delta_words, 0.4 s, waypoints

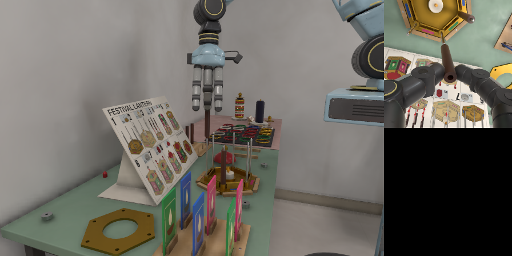R 48 91 769, -1 100 -9, -7 -9 -99, 9, tips 0 -16 175, 30 95 176, 0 17 178, -30 99 175. Camera 357, 0 21 98, 100 0 0

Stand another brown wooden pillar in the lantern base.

R down 7 away 1 close 9t500511496i500500500m500483494r500500500
